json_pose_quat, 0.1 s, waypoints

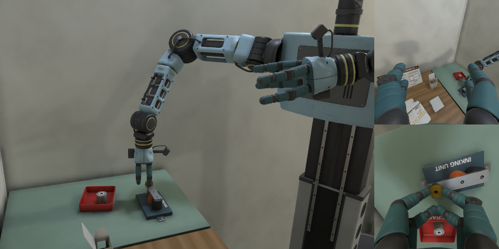R 332 -509 76, 0 0 -100, 64 77 0, 18, tips 19 -18 130, 19 17 131, -19 5 127, -19 -5 127. L 440 -23 512, 54 -81 -22, -83 -56 3, 112, tips 19 66 131, 19 -66 131, -19 -66 131, -19 66 131. Camera 1020 292 620, -72 -63 -30, -67 74 4
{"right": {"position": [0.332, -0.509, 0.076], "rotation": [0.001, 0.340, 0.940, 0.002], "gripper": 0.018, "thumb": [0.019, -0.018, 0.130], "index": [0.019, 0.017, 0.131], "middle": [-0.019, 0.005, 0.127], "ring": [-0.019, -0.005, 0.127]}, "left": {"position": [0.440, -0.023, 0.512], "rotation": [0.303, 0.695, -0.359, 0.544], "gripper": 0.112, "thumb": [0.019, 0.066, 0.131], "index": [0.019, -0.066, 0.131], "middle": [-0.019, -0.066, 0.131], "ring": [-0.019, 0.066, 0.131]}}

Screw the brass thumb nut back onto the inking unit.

{"right": {"position": [0.317, -0.515, 0.077], "rotation": [0.001, 0.703, 0.712, 0.001], "gripper": 0.004, "thumb": [0.019, 0.000, 0.122], "index": [0.019, -0.013, 0.115], "middle": [-0.019, -0.013, 0.115], "ring": [-0.019, 0.014, 0.115]}, "left": {"position": [0.439, -0.022, 0.512], "rotation": [0.304, 0.695, -0.360, 0.544]}}
